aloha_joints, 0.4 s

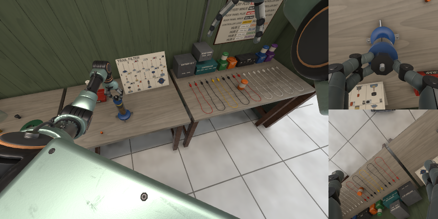R joints 112 -20 4 8 -115 -68, 623 -19 670, 0 0 -100, 0 100 0, 126, tips 0 -75 146, 12 74 147, -12 74 147. L joints 31 36 60 30 -95 -81, 530 538 221, 0 0 -100, -44 90 0, 27, tips 0 22 144, 12 -23 146, -12 -22 146. Torso joints 894. Base. Camera 123 29 865, 54 21 -81, 37 -93 0
[0.535, 0.630, 1.044, 0.530, -1.657, -1.416, 0.21, 0.000, 0.022, 0.144, 0.012, -0.023, 0.146, -0.012, -0.022, 0.146, 1.949, -0.346, 0.077, 0.137, -2.001, -1.190, 1.00, 0.000, -0.075, 0.146, 0.012, 0.074, 0.147, -0.012, 0.074, 0.147, 0.894, 0.000, 0.000, 0.000]

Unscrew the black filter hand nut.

[0.529, 0.633, 1.057, 0.535, -1.660, -0.535, 0.10, 0.000, -0.001, 0.135, 0.012, -0.003, 0.139, -0.012, -0.004, 0.140, 1.953, -0.346, 0.067, 0.139, -1.996, -1.190, 1.00, 0.000, -0.075, 0.146, 0.012, 0.074, 0.147, -0.012, 0.074, 0.147, 0.894, 0.000, 0.000, 0.000]
